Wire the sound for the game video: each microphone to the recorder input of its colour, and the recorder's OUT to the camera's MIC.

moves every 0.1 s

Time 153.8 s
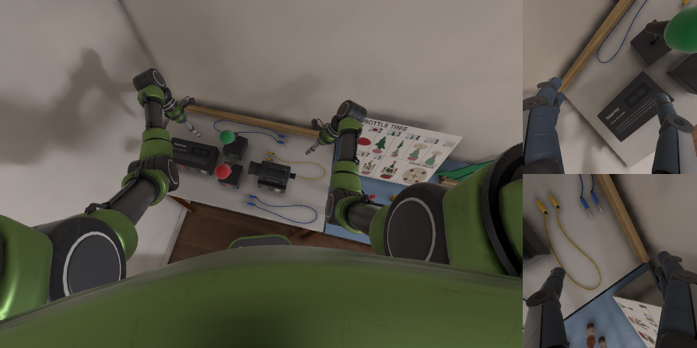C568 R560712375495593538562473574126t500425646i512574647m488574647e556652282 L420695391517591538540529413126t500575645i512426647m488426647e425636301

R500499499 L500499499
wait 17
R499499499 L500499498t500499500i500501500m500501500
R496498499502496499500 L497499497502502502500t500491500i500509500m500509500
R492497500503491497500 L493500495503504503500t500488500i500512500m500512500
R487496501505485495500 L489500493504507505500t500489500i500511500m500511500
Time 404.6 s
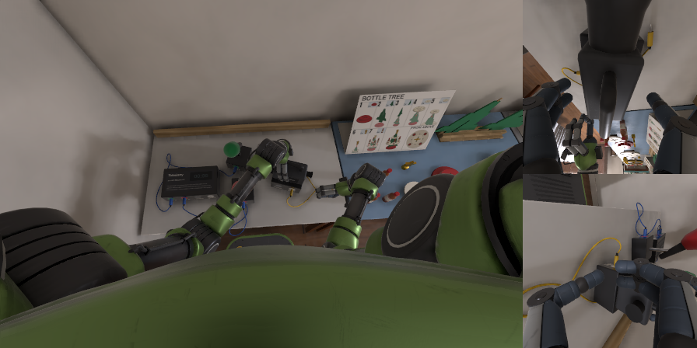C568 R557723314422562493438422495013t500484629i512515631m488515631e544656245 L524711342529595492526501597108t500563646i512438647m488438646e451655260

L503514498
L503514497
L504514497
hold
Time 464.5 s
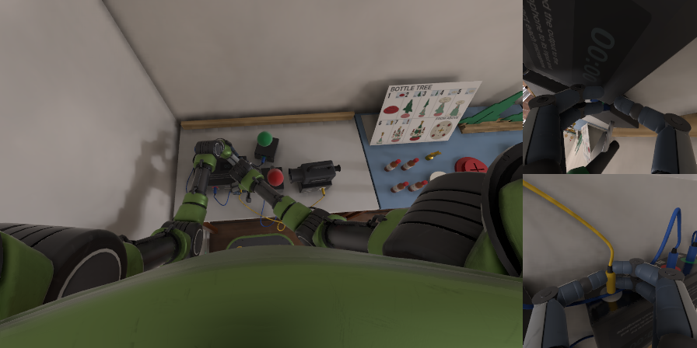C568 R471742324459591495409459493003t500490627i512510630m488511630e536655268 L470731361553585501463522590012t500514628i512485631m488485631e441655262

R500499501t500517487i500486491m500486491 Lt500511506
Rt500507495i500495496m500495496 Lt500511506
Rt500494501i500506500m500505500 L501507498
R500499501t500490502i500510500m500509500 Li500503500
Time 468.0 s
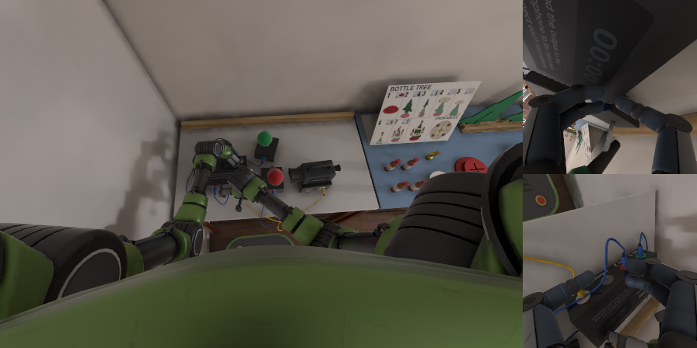C568 R461725315442581507419442509038t500472630i512527631m488527631e545657259 L470730362553584502463522590014t500516629i512485630m488485631e441655263

hold
hold
R500504503499501500500
R500507506498503500500
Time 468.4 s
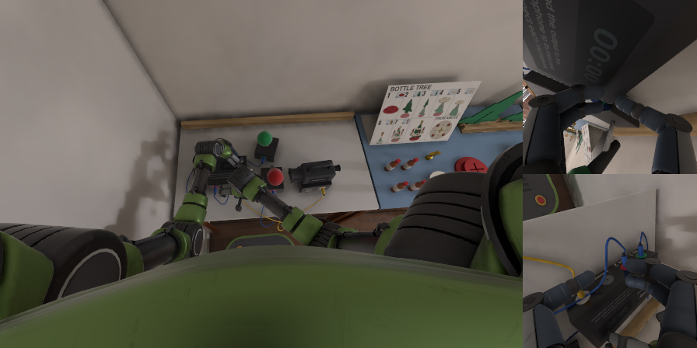C568 R461726315442581507419442510038t500472630i512527631m488527631e545657259 L470730362553584502463522590014t500516629i512485630m488485631e441655263

R498512510496504500500
R496515511495505501500t500504500i500496500m500496500
R493518510496504501500t500504499i500497499m500497499
R492519508497503500500t500503500i500496500m500497500
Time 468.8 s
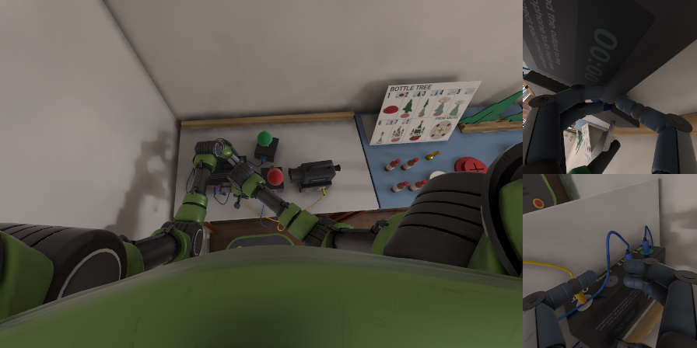C568 R460731318442581506420442517032t500475629i512525631m488524631e542656262 L470730362553584502463522590014t500516629i512485630m488485631e441655263

R491516505t500504498i500496498m500496498
R492513502t500501500i500499500m500499500 Lt500517508
R494508501
Rt500499501 Lt500518508
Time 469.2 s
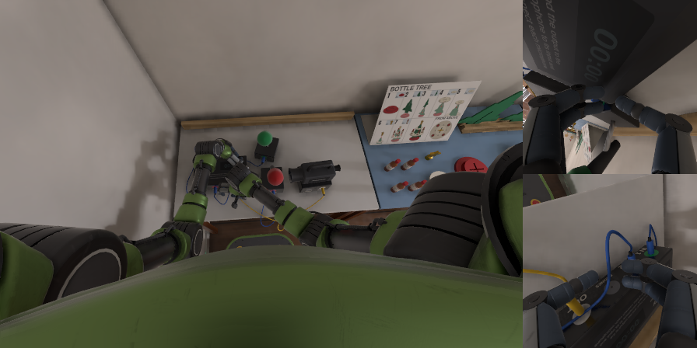C568 R457735319442581505420442518028t500477629i512523630m488523630e538656265 L470730362553584502463522590014t500516629i512485630m488485631e441655263

hold
hold
Rt500504500i500496500m500496500
Rt500505500i500495500m500495500
Rt500505500i500495500m500495500
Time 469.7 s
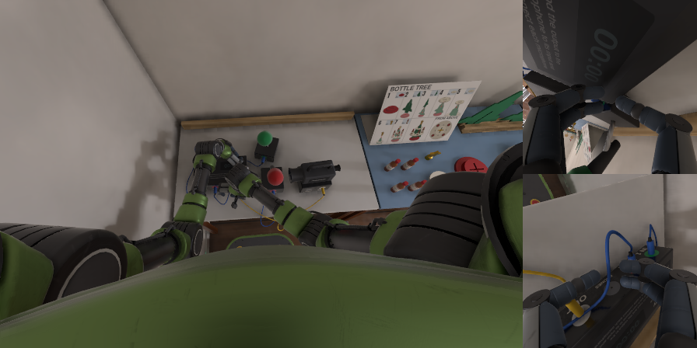C568 R457735319442581506420442518022t500480629i512519631m488519631e538656265 L470730362553584502463522590014t500516629i512485630m488485631e441655263

Rt500505500i500495500m500495500
Rt500505500i500495500m500495500
Rt500505500i500495500m500495500
Rt500505500i500495500m500495500
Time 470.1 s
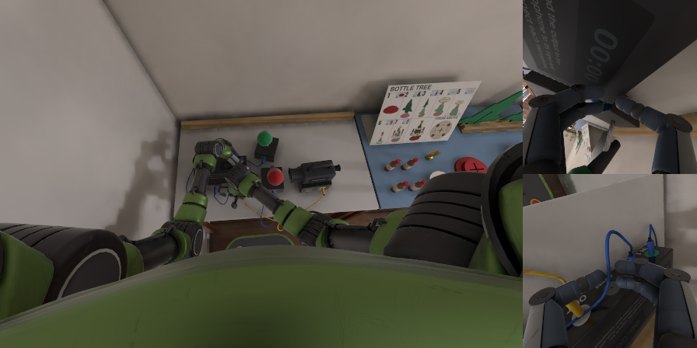C568 R457735319442581506420442518010t500486629i512514631m488514631e538656265 L470730362553584502463522590014t500516629i512485630m488485631e441655263

Rt500505500i500495500m500495500
Rt500505500i500495500m500495500
Rt500505500i500495500m500495500
Rt500505500i500495500m500495500
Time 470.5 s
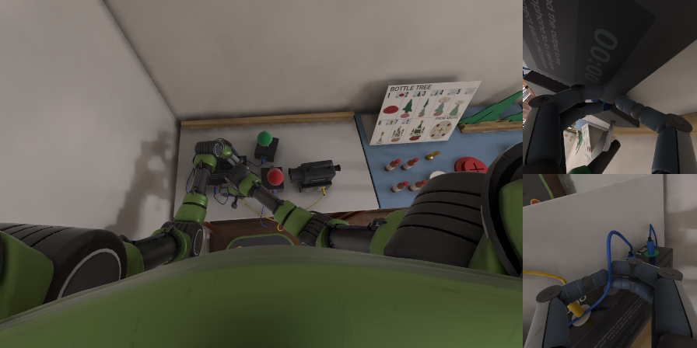C568 R457735319442581506420442518000t500491629i512509631m488509631e538656265 L470730362553584502463522590014t500516629i512485630m488485631e441655263

Rt500505500i500495500m500495500
Rt500505500i500495500m500495500
R500497501t500505500i500495500m500495500
R500493501t500502499i500498499m500498499
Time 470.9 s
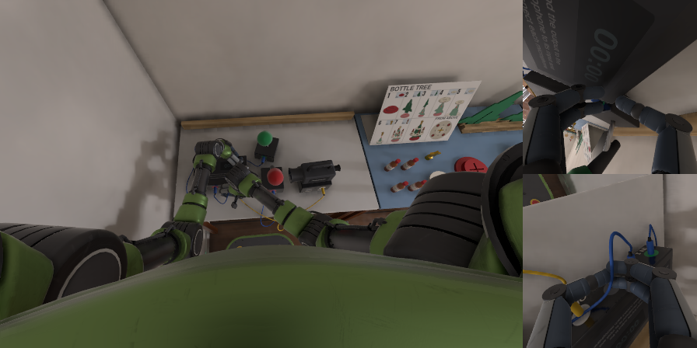C568 R457735319442581506420442518000t500496631i512504632m488504632e538656265 L470730362553584502463522590014t500516629i512485630m488485631e441655263

R500488502t500507495i500494496m500494496
R500485502t500511491i500491494m500491494
R500482503t500513490i500489493m500489493
R500482503i500490494m500490494 Lt500519507
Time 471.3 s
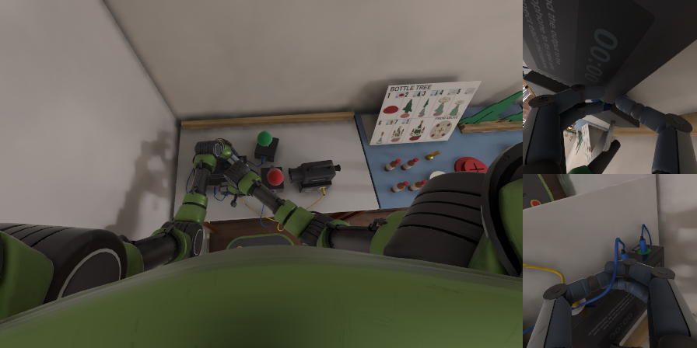C568 R457730320442581506420442518000t500498628i512502630m488502630e539656265 L470730362553584502463522590014t500516629i512485630m488485631e441655263

R500483503
R500485502t500511493
R500487502
R499489502
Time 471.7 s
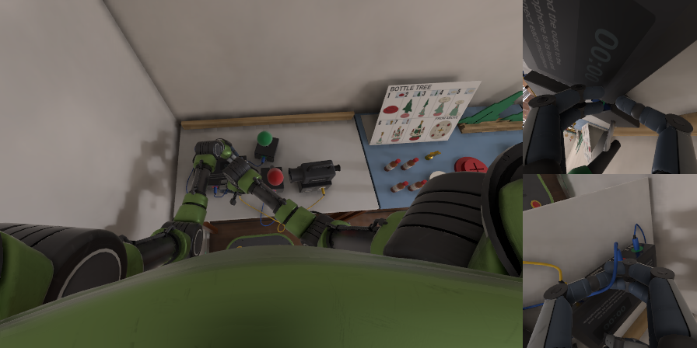C568 R457725320442581506420442518000t500498628i512502630m488502630e539656264 L470730362553584502463522590014t500516629i512485630m488485631e441655263

R500492501 Lt500518508
hold
R500498501
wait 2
R502501497
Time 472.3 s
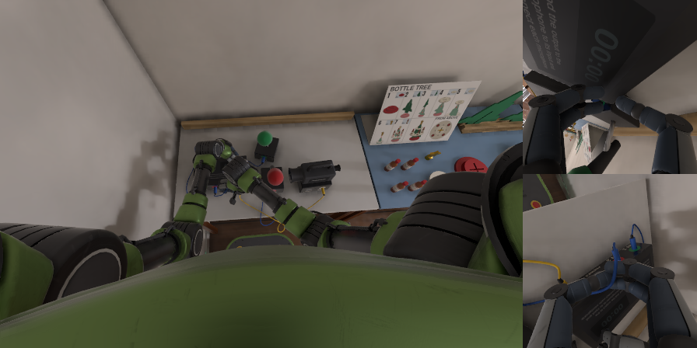C568 R457723320442581506420442518000t500499628i512502630m488502630e539656264 L470730362553584502463522590014t500516629i512485630m488485631e441655263

R504501493t500510492
R506502488
R508502486
R508502486
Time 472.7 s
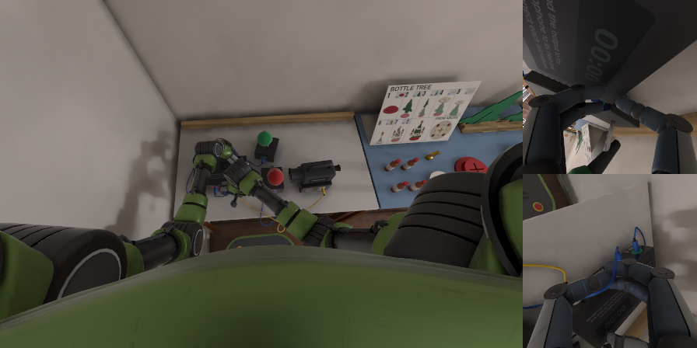C568 R459724317442582506420442518000t500499628i512502631m488502630e542656262 L470730362554584502463522590014t500516629i512485630m488485631e441655263

R507501488
R505500492
hold
R502499498
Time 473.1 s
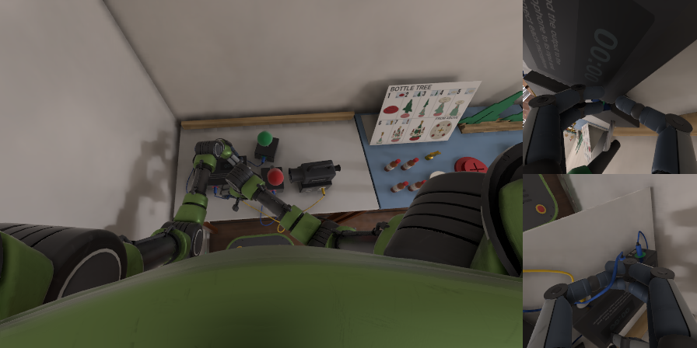C568 R460725314442582506420442518000t500499628i512503631m488502630e544657260 L470730362554584502463522590014t500516629i512485630m488485631e441655263

hold
hold
R502500496 L502509499
R502501494 L503511499
R502502492 L503511498
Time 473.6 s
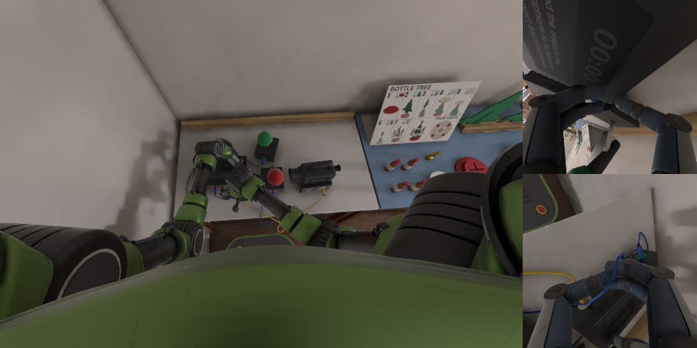C568 R460725313443582506420442518000t500499628i512503631m488502630e544657260 L470730362553584502463521590013t500515629i512485630m488485631e441655263

R502503491 L503512498
R502503491
R502503491
R502502493 Lt500520509
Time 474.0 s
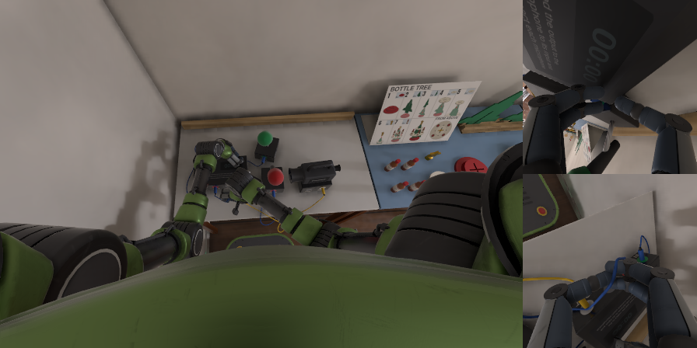C568 R460726311442582506420442518000t500499628i512503631m488502630e545657259 L470731362553584502463521590013t500515629i512485630m488485631e441655263

hold
Lt500521509
hold
hold
R501499496
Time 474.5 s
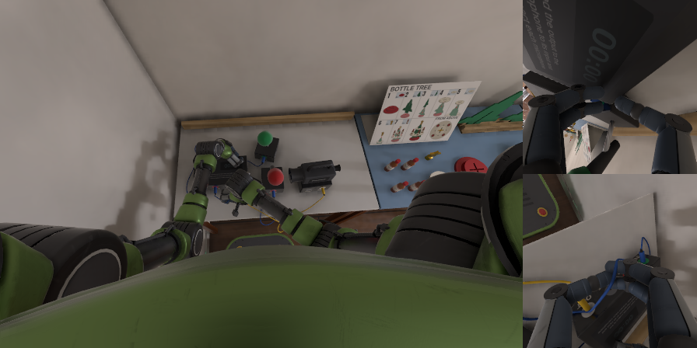C568 R460727310442582506420442518000t500499628i512503631m488502630e545657258 L470731362553585502463521590013t500515629i512485630m488485631e441655263

R500500493
R499500491 Li500500501
R498501490 Lt500522509
R498500489
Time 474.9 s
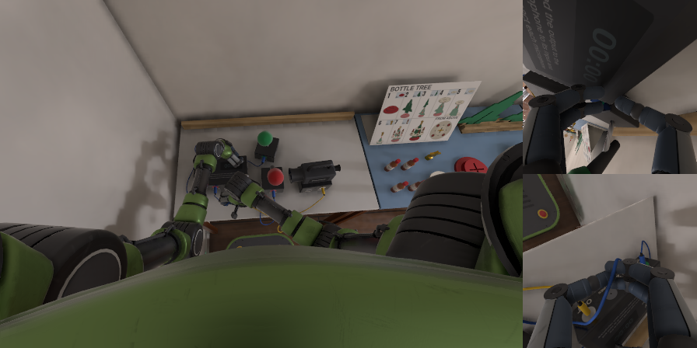C568 R459728308442582506420442518000t500499628i512503631m488502630e546657258 L470731362553585502463521590013t500515629i512485630m488485631e441655263

R498501491
hold
R499501498
hold
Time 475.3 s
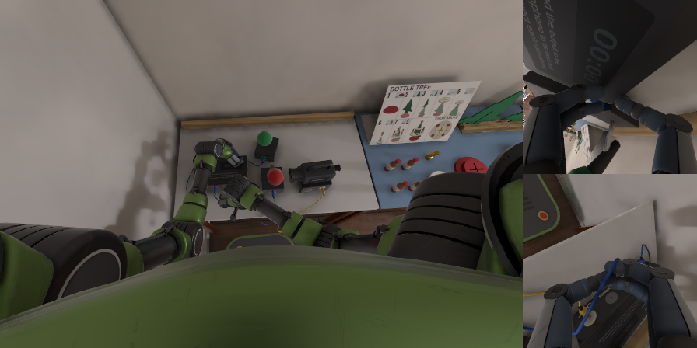C568 R458728305442582506420442518000t500499628i512502631m488502630e546657258 L470731362553585502463521590013t500516629i512486631m488485631e441655263

hold
hold
hold
Lt500521509i500499501
hold
Li500498501
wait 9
Li500498501
hold
hold
hold
hold
hold
hold
Li500498501
hold
hold
hold
hold
hold
hold
hold
hold
Li500498500
hold
Lt500520509
Li500501500
hold
Li500502500
hold
hold
hold
hold
hold
hold
Li500502500
hold
hold
R501503499t500512491i500489493m500490494 Li500502499
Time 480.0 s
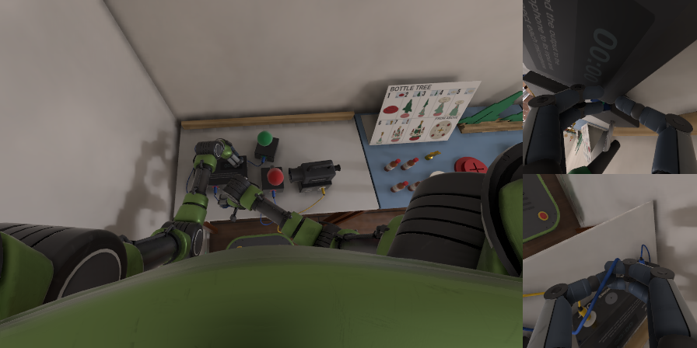C568 R458728305442582506420442518000t500499628i512502631m488502630e546657258 L470731362553585502463521590014t500516629i512484631m488485631e441655263

R500507497t500518484i500484488m500485489
R500512495t500518484i500484488m500484489
R499515493i500484488
R499517492 Li500499500
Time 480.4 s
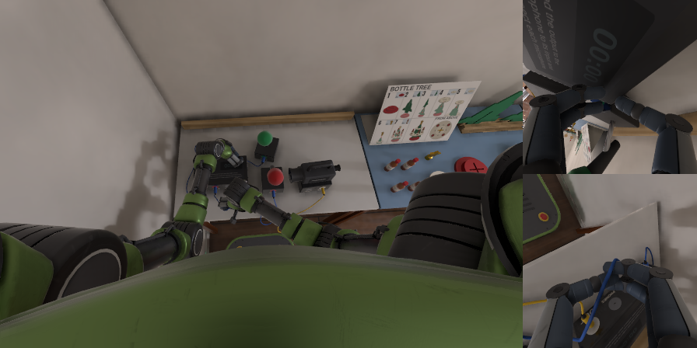C568 R457732303442582506420442518000t500502626i512500629m488499628e546657258 L470731362553585503463521590013t500515629i512486630m488485631e441655263

R499518491
R499516492
R499512494t500515487i500486490
R500508497t500504494i500496495m500498496
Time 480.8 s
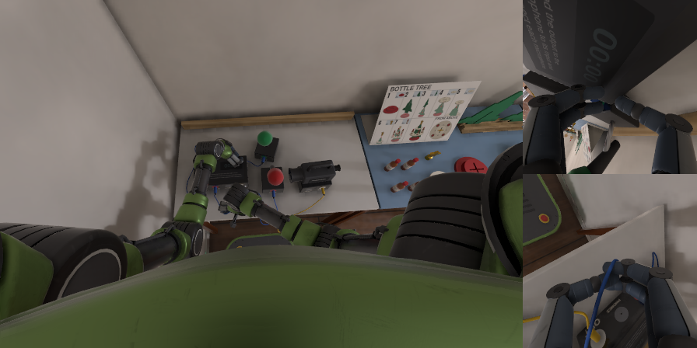C568 R457736301442581506420442518000t500502626i512500629m488498628e546657258 L470731362553585503463521590013t500515629i512485630m488485631e441655263

Rt500483502i500515501m500517502
Rt500470504i500527502m500530503
Ri500525502
Rt500479503i500524500m500520501
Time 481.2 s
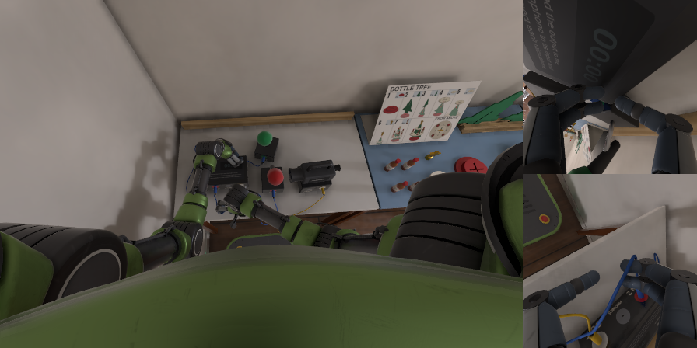C568 R457737300442582506420442518031t500476629i512524631m488524631e545657258 L470731362553585503463521590014t500516629i512485630m488485631e441655263

Ri500512500m500509500
Ri500504500
R501499501
R504494500
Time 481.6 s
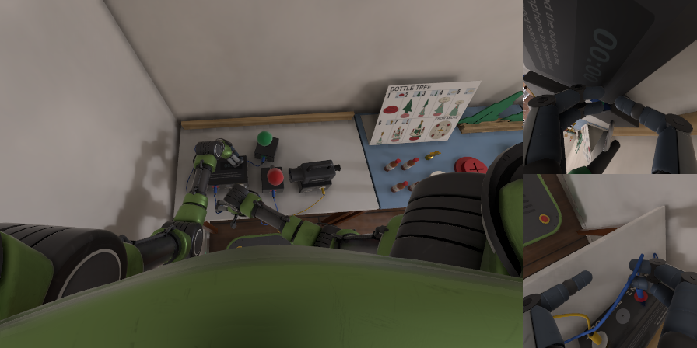C568 R457737300442581506420442518045t500469630i512532630m488530631e546657258 L470731362553585503463521590014t500515629i512485630m488485631e441655263

R508487499500500501500i500499500
R513478500
R519472504500499499500
R523471514500495496500i500499500
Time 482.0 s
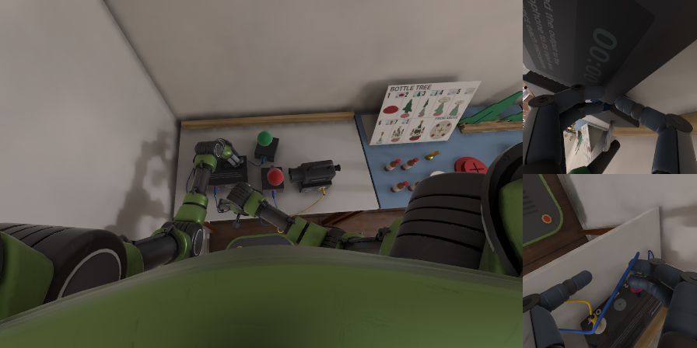C568 R461730301442582505420443517045t500469630i512531631m488530631e550657255 L470731362553585503463521590014t500515629i512485630m488485631e441655263

R525475526501491493500t500503500i500496500m500497500
R524484538502488491500t500503499i500498500m500498500
R522493544502486490500t500509496i500494498m500494498
R520502545502486489500t500502500i500499500m500499500
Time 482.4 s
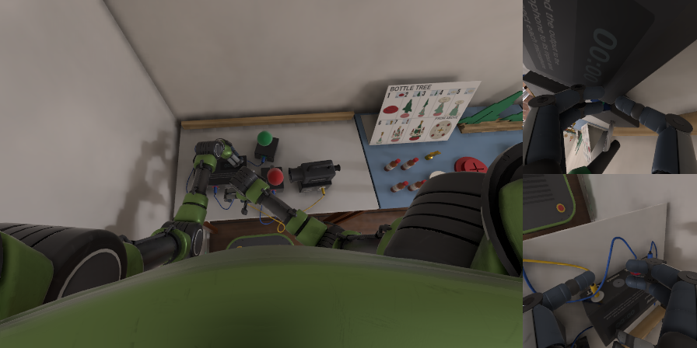C568 R469725312450587500414450505035t500474628i512527630m488526630e548657257 L470731363553585503463521590014t500515629i512485630m488485631e441655263

R517508543501487490500t500507497i500494498m500494498
R514511536501490492500t500501502i500498501m500498501
R511511527501492494500
R507508517501495496500t500507498i500494499m500494499
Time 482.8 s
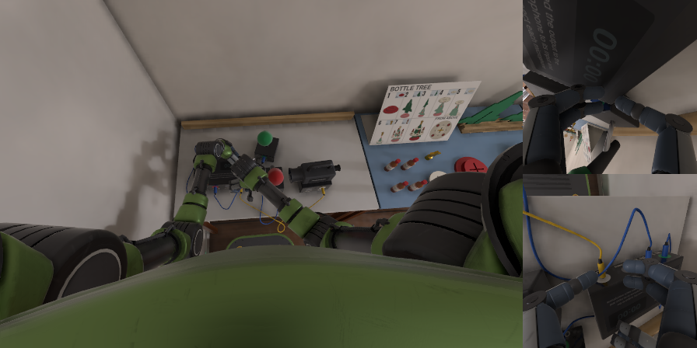C568 R473728322457590495410457495031t500476629i512525630m488524630e542656264 L470731362553585503463521590013t500515629i512485630m488485631e441655263

Rt500501500i500497500m500498500
Rt500506498i500495499m500495499
Rt500497502i500501501m500501501
hold
hold
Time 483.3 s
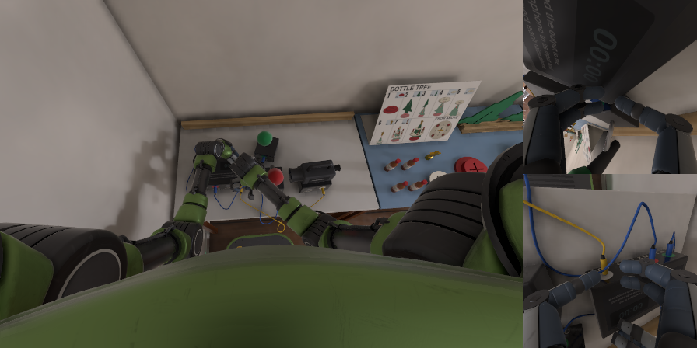C568 R474729324459591495409459493025t500479629i512521630m488521630e540656265 L470731362553585503463521590014t500515629i512485630m488485631e441655263

R497503502t500491501i500508501m500508501
R494507503t500491500i500509500m500509500
R490511504
R489513504 Lt500519509
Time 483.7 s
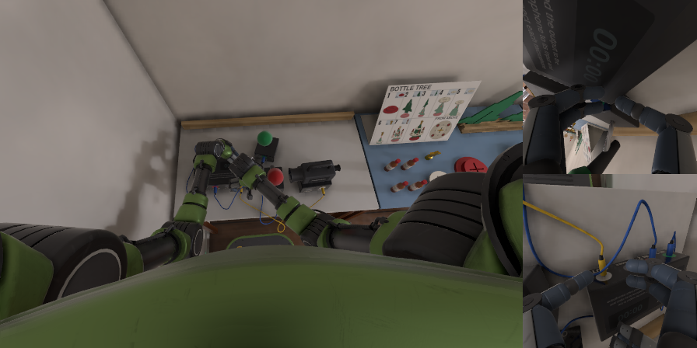C568 R472730324459591495409459493042t500470629i512529631m488529631e539656266 L470731362553585503463521590014t500515629i512485630m488485631e441655263

R491516503
R494517503
R498518502
R500518502
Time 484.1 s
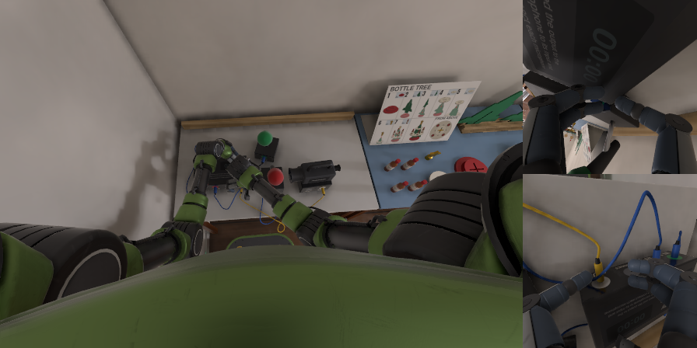C568 R470735325459591495409459493044t500469629i512530631m488530630e536655268 L470731362553585503463521590013t500515629i512485630m488485631e441655263

R502517502
R503516502
R503513501
R503510501 Lt500520509
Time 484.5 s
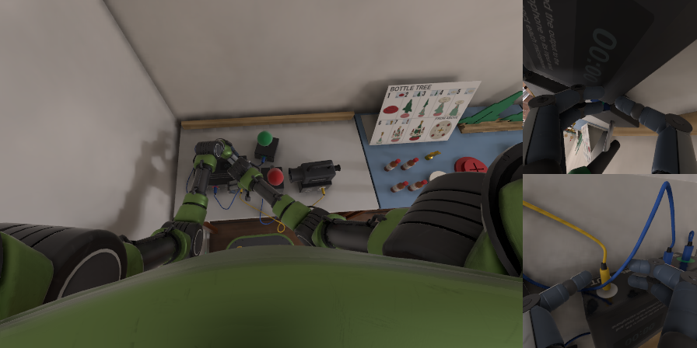C568 R471740325459591495409459493044t500469629i512531631m488530630e535655269 L470731362553585503463521590013t500515629i512485630m488485631e441655263

hold
hold
hold
Rt500504500i500496500m500496500
Rt500503499i500498499m500498499
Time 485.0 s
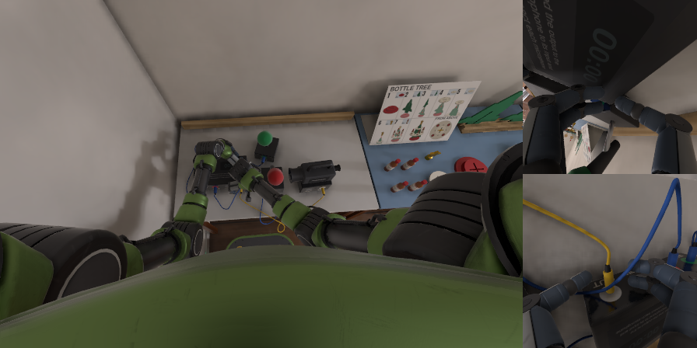C568 R471742325459591495409459493043t500470629i512530631m488530630e535655270 L470731362553585503463521590013t500515629i512485630m488485631e441655263

Rt500511496i500492498m500492498
Rt500502500i500498500m500498500
Rt500509496i500492498m500492498
Rt500497502i500501501m500501501
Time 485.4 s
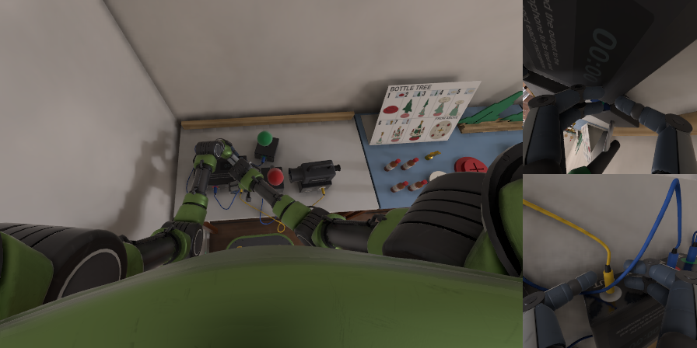C568 R471742325459591495409459493032t500476628i512525630m488525630e535655270 L470731362553585503463521590013t500515629i512485630m488485631e441655263

Rt500501502i500498501m500498501
Rt500502503i500497502m500497502
Ri500496501m500496501
Rt500504500i500495500m500495500
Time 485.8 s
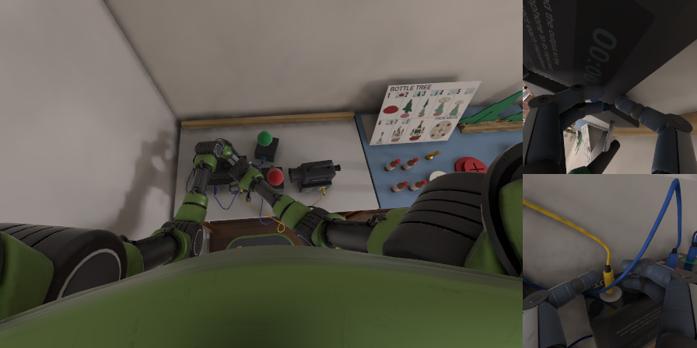C568 R471742325459591495409459493025t500479629i512521631m488521631e535655270 L470731362553585503463521590013t500515629i512485630m488485631e441655263

Rt500505500i500495500m500495500
Rt500505500i500495500m500495500
Rt500505500i500495500m500495500
Rt500505500i500495500m500495500
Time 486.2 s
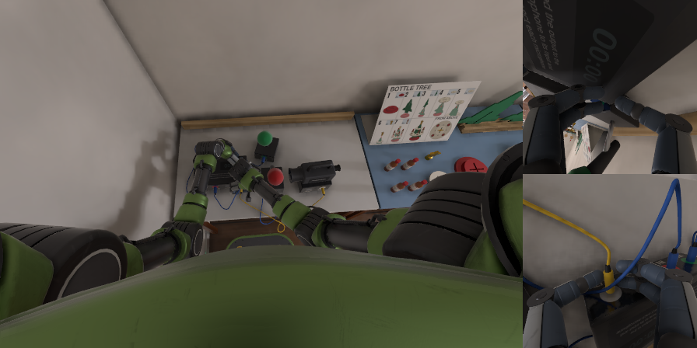C568 R471742325459591495409459493014t500485629i512515631m488515631e535655270 L470731362553585503463521590013t500515629i512485630m488485631e441655263

Rt500499500i500495500m500495500
Rt500499500i500495500m500495500
Ri500495500m500499500
Ri500495500
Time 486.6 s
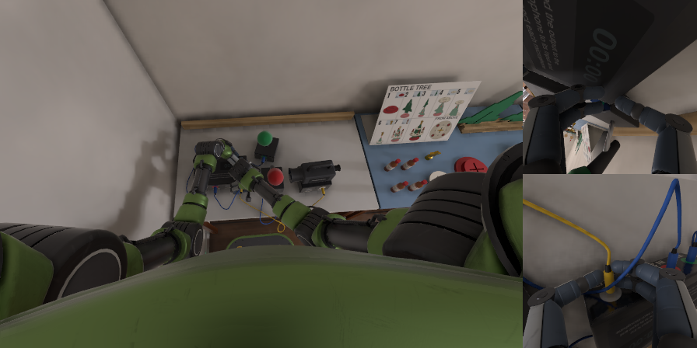C568 R471742325459591495409459493009t500484630i512510631m488511631e535655270 L470731362553585503463521590013t500515629i512485630m488485631e441655263

Ri500500499m500499499
Rt500508495i500495496m500493496
Rt500515490i500490493m500488493
Rt500519486i500486491m500485491
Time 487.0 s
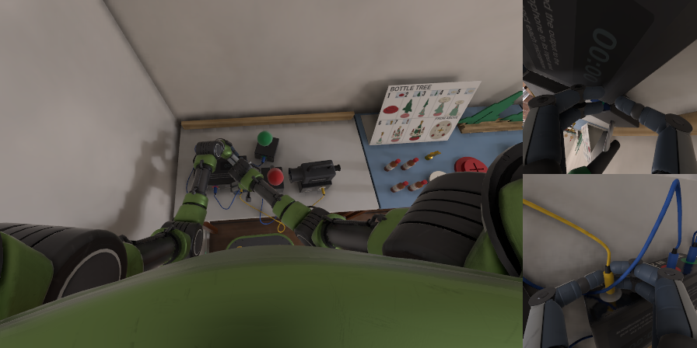C568 R471742325459591495409459493005t500487628i512508629m488510630e535655270 L470731362553585503463521590013t500515629i512485630m488485631e441655263

Rt500515490i500489494m500487493
Rt500513491m500488493
Rm500488494
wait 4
R501500502
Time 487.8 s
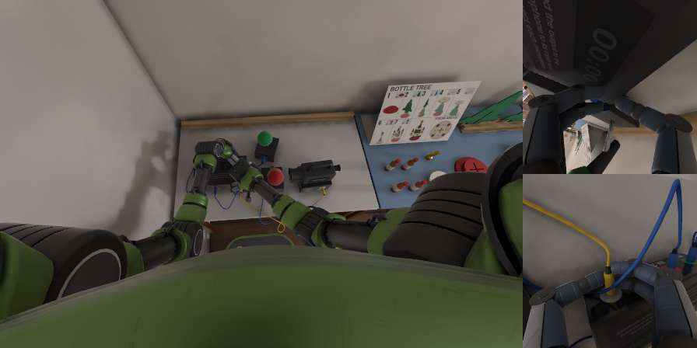C568 R471742325459591495409459493004t500488627i512508629m488509630e535655270 L470731362553585503463521590013t500515629i512485630m488485631e441655263

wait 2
Rt500515490i500488493m500486492
Rt500516489i500487493
Rt500518487i500486491m500484490
Rt500519486i500485491
R500499504m500483490 L503511497t500521509
R500499506
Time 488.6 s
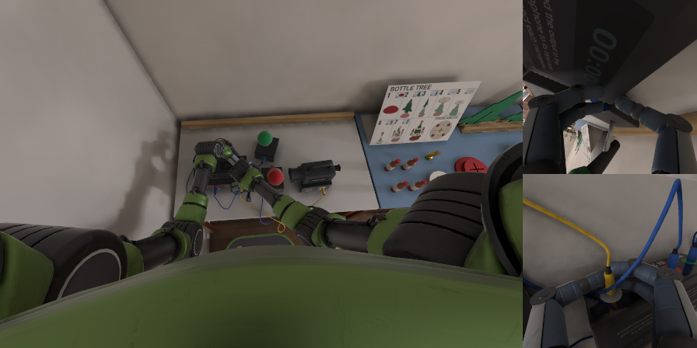C568 R471742325459591495409459493003t500488627i512508629m488509630e535655270 L470731362553585503463521590013t500515629i512485630m488485631e441655263

R500499508 L503512496
R500499510 L503512495t500520509
R499499513
R499499515 L503513495
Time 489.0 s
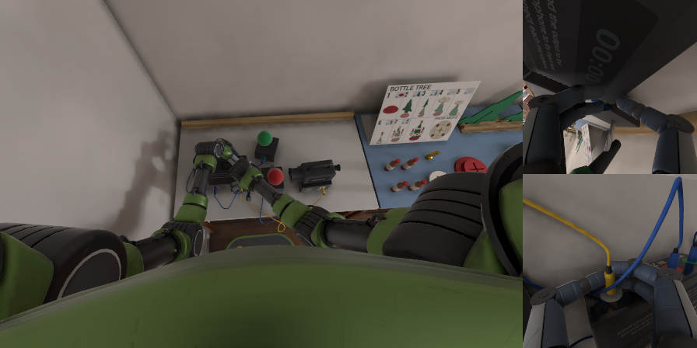C568 R471742326460591495409459492003t500489627i512508629m488510631e535655271 L470730363553585503463520590016t500518629i512485630m488485631e441656263

R499499515 L503513495
R499498515 Lt500517508
L503514495t500516508
Lt500514508
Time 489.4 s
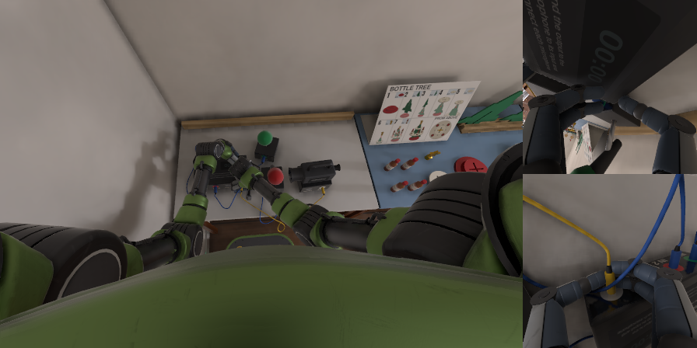C568 R471743327460591495409460492003t500489626i512508630m488510631e534654272 L470730362553585503463520591018t500520630i512485630m488485631e441656263

Lt500513508
Lt500512508
Lt500511507
Lt500510507
R498498512 L504515496
R498498510 L503513496t500509507
R498498507 L503512496t500509506
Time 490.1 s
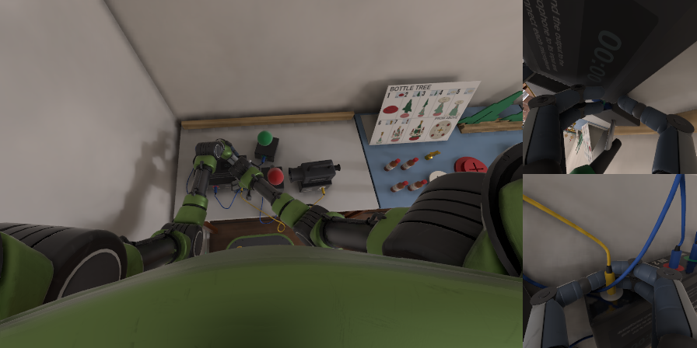C568 R471743327460591495409460492003t500489626i512508630m488510631e534654272 L470730362553585504463520591017t500519631i512485630m488485631e441656263

R499498505 L503511497t500508506
R499498502 L503510497
R499498500 L503508497t500508506
R499498499 Lt500508505
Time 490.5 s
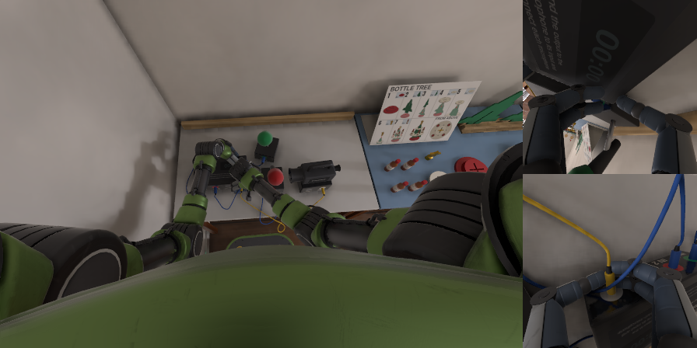C568 R471742325460591495409459492003t500489626i512508630m488510631e535655270 L470730361553585503463521590015t500517631i512485630m488485631e441656262

R500499499
R500499499 Lt500508505
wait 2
R500499500 L502503496t500508504
R500499501t500517487m500483489 L500500497
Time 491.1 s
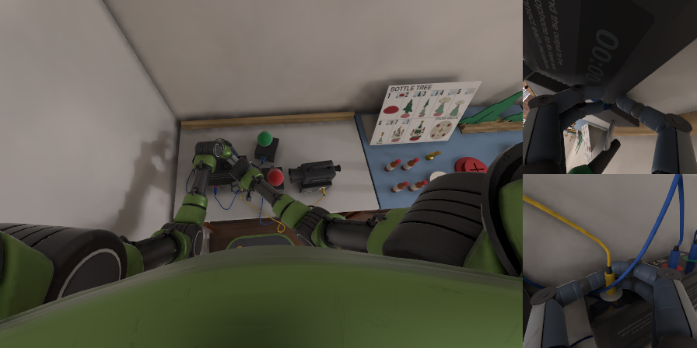C568 R471742325459591495409459493002t500489626i512508630m488510631e535655269 L470730361553585502463521590015t500517631i512485630m488485631e441656261

Rt500510493i500493494m500491493 L500499498t500507504
Rt500493500i500510499m500508498 Lt500506503
Rt500481503i500519501m500519500 Lt500505502
Rt500479503i500519501m500521500 Lt500504501
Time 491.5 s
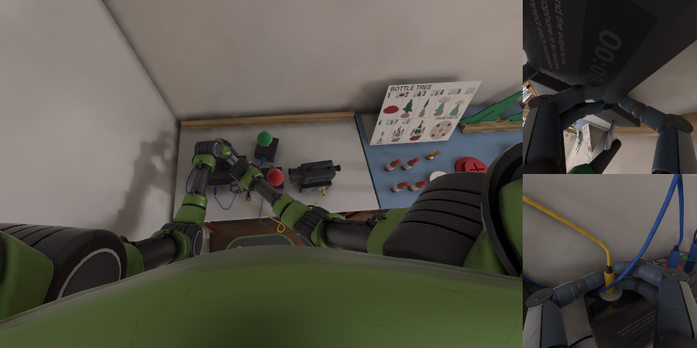C568 R471742325459591495409459493017t500482627i512516629m488517629e535655269 L469729361554584501463522590017t500519632i512485630m488485631e441656261

Ri500516501m500515501 Lt500503501
Rt500494501i500508501m500506501 Lt500502501
Rt500499500i500504500 Lt500502500
Rt500497503i500504503m500504503 Lt500501500
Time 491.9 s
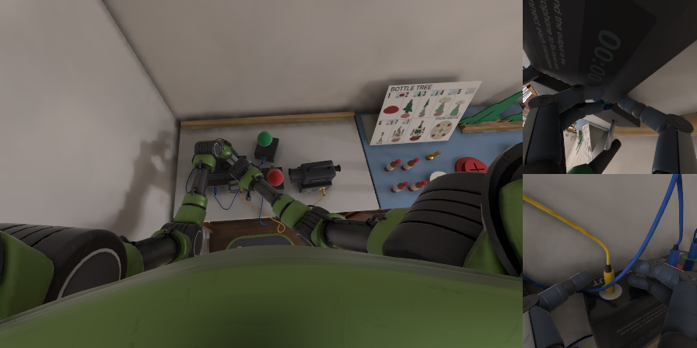C568 R471742325459591495409459493046t500468629i512530631m488531631e535655269 L469730360554584501463523590017t500519632i512485630m488485631e441656261

R499496499
R499491498t500497503i500504503m500504503
R498486497t500494507i500506507m500506507 Lt500500499
R498482497t500496505i500504505m500504505
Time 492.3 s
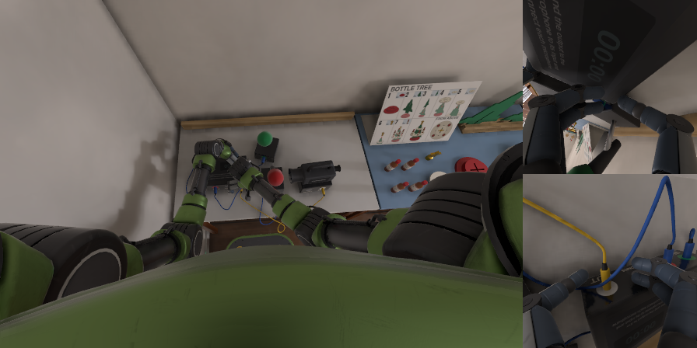C568 R471740325459591495409459493056t500463634i512536636m488536636e535655268 L470730360554584501463523590017t500519631i512485630m488485631e441656261

R498479497t500494510i500507510m500507510 Lt500499499
R499476497t500495507 L500498499t500498499
R500476495m500503505 L500491499
R501476495t500499502 L499483499
